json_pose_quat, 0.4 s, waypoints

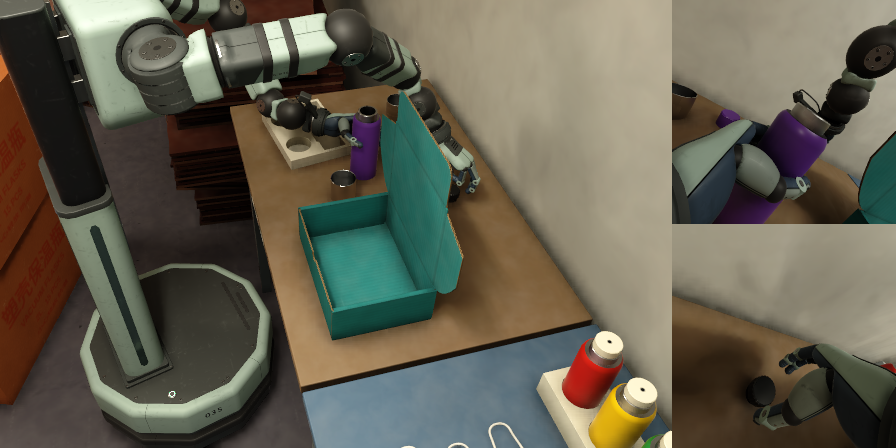R 610 -340 792, 0 0 -100, 51 -86 0, 60, tips 12 3 105, 20 76 106, 5 76 105, -8 34 55. L 488 -183 845, 5 -100 -8, -100 -5 -1, 43, tips 14 -12 104, 17 -68 105, 4 -67 105, -11 -69 102. Base. Camera -126 -1094 1673, 36 61 -71, 87 -50 1
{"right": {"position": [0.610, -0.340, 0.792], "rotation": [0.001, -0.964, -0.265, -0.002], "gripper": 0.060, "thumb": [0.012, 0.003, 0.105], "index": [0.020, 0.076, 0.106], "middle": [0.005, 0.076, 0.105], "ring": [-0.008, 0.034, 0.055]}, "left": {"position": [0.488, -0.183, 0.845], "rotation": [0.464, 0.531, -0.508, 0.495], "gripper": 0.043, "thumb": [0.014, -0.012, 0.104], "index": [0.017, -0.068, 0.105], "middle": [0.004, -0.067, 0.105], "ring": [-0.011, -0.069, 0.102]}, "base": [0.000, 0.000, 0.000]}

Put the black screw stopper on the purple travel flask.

{"right": {"position": [0.610, -0.340, 0.771], "rotation": [0.001, -0.964, -0.265, -0.003], "gripper": 0.049, "thumb": [0.012, 0.009, 0.105], "index": [0.020, 0.070, 0.106], "middle": [0.005, 0.067, 0.105], "ring": [-0.009, 0.034, 0.055]}, "left": {"position": [0.488, -0.184, 0.845], "gripper": 0.028, "thumb": [0.015, -0.051, 0.091], "index": [0.017, -0.045, 0.100], "middle": [0.003, -0.056, 0.103], "ring": [-0.011, -0.062, 0.101]}}
